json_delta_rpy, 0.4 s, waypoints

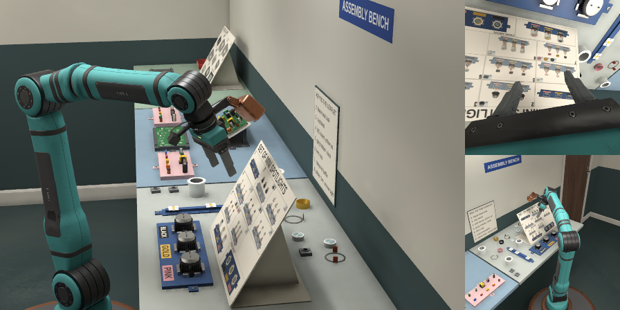R 446 -302 248, 37 12 -92, -33 94 -1, 76. Base. Camera 118 -1952 858, 20 92 -33, 98 -21 -1

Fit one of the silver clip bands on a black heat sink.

{"arm": {"position": {"x": 109.3, "y": 95.1, "z": 50.5}, "rotation": {"roll": -2.8, "pitch": 8.8, "yaw": 23.6}}, "base": {"forward": 0.1, "left": 0.2, "turn_left": 0.0}}
